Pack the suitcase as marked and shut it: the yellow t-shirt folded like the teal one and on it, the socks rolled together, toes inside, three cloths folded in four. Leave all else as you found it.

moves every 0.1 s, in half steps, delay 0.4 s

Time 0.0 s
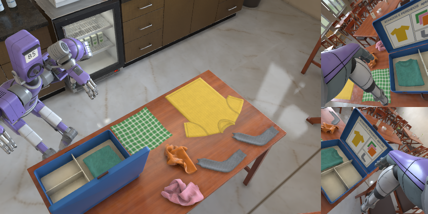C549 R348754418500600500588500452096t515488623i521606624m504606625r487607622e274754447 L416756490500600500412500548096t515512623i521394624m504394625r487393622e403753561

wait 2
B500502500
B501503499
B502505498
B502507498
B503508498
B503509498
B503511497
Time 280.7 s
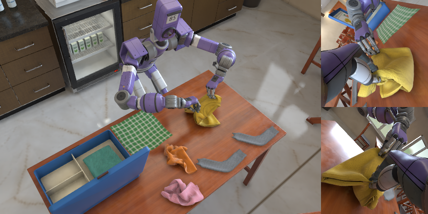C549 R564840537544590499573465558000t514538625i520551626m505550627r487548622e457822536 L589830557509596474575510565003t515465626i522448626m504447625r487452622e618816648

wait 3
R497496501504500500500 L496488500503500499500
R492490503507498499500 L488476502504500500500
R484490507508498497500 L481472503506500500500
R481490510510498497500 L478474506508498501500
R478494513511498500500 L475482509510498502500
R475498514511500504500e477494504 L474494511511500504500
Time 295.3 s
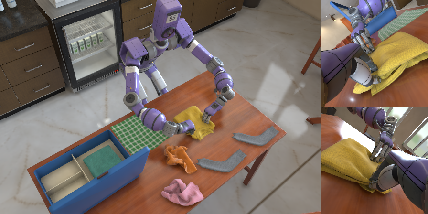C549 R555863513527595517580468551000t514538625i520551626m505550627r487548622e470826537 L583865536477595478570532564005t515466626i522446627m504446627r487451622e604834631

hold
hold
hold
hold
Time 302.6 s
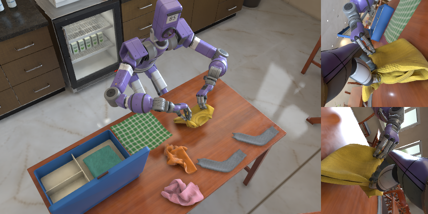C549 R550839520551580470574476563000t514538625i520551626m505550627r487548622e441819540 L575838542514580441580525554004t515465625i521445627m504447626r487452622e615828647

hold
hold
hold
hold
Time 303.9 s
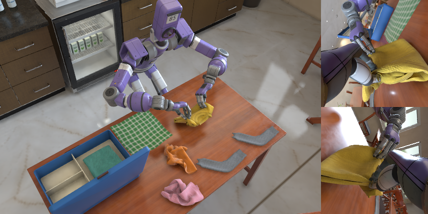C549 R550836522552579468574477563000t514538625i520551626m505550627r487548622e440818540 L576836544516579441581524554004t515465625i521445627m504447626r487452622e615826648

R510452534494502500500 L510452534
R512456535495502502500 L510454534501498496500
R513456538 L510456534503498497500
R512458539499502502500 L511458537503498497500
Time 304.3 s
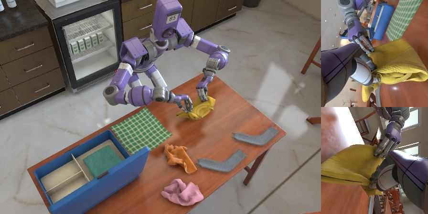C549 R552826528551578463575480563000t514538625i520551626m505550627r487548622e441813539 L577826550522577441580520556004t515465625i521445627m504447626r487452622e618821651

R514460540499502502500 L512460539503498497500
R514462540499502504500 L512462539503496499500
R512468535 L513470533
R509478525499502502500 L507478525501498498500
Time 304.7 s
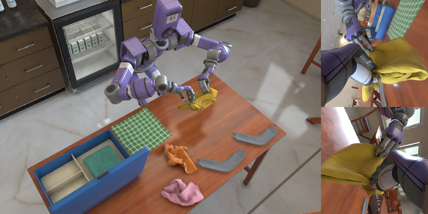C549 R554816536550577460577483562000t514538625i520551626m505550627r487548622e446809537 L580816557525577442580517558004t515465625i521445627m504447626r487452622e620815655

R504490512 L504488512501500498500
hold
hold
hold
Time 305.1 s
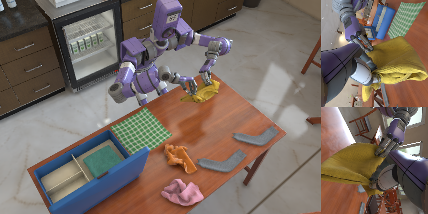C549 R557808544548578459578485561000t514538625i520551626m505550627r487548622e452805535 L582808565527578443579516559004t515465625i521445627m504447626r487452622e621811660

hold
hold
B500499500
B500497500
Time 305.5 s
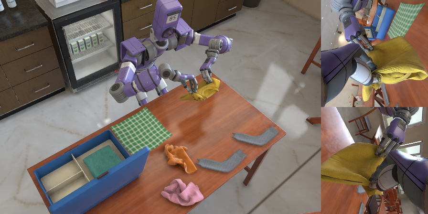C549 R557808545547578458578485561000t514538625i520551626m505550627r487548622e452805535 L582808566528578443579515559004t515465625i521445627m504447626r487452622e621811660

B500494500
B499492500
B499490500
B499488500
B499486500
B499484500
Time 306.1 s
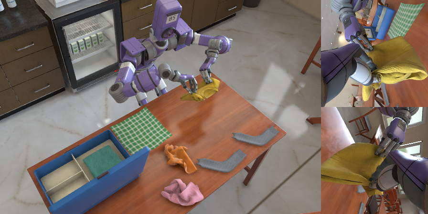C549 R556808544547578458578485561000t514538625i520551626m505550627r487548622e450805534 L581808565528578443579515559004t515465625i521445627m504447626r487452622e619811659

B499483500
B499481500
B499479500
B499477500
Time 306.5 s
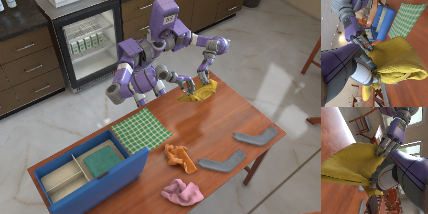C549 R551808541547578458578485561000t514538625i520551626m505550627r487548622e445805531 L576808562528578443579515559004t515465625i521445627m504447626r487452622e614811656

B499475500
B498474500
B498472500
B498470500
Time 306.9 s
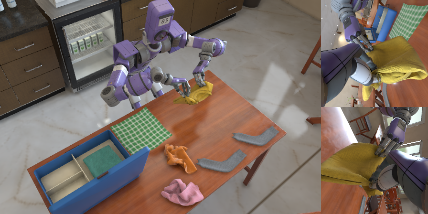C549 R544808536547578458578485561000t514538625i520551626m505550627r487548622e437805525 L569808557528578443579515559004t515465625i521445627m504447626r487452622e607811651

B498469500
B498469500
B498467500
B498466500
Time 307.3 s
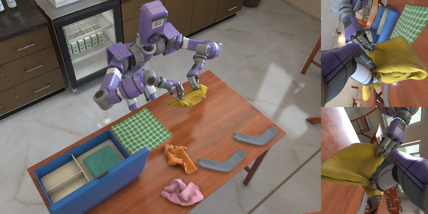C549 R535808530547578458578485561000t514538625i520551626m505550627r487548622e430805521 L561808552528578443579515559004t515465625i521445627m504447626r487452622e599811646

B498464500
B498463500
B498463500
B498463500
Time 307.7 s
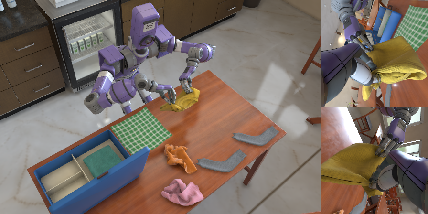C549 R522808521547578458578485561000t514538625i520551626m505550627r487548622e415805511 L547808543528578443579515559004t515465625i521445627m504447626r487452622e585811636

B497462500
B497460500
B498459499
B498461499
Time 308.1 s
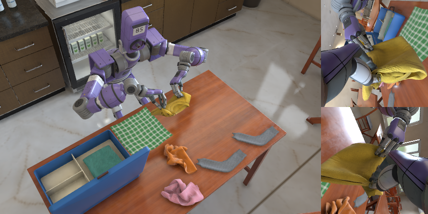C549 R508808512547578458578485561000t514538625i520551626m505550627r487548622e402805501 L534808534528578443579515559004t515465625i521445627m504447626r487452622e571811627

B498461500
B497460501
B497459500
B497460500
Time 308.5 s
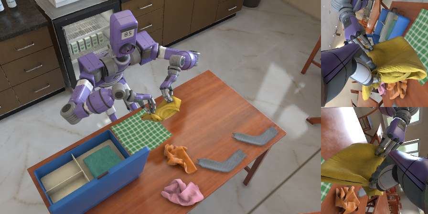C549 R493808502547578458578485560000t514538625i520551626m505550627r487548622e387805492 L519807524528578443579515559004t515465625i521445627m504447626r487452622e556811617

B498460500
B498460500
B498461500
B498461500
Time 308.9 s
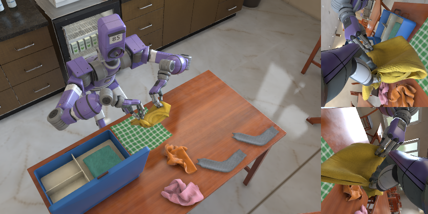C549 R479808493547578458578485560000t514538625i520551626m505550627r487548622e372805482 L504807514528578443579515559004t515465625i521445627m504447626r487452622e542811607

B497462500
B497463500
B498464500
B498465500
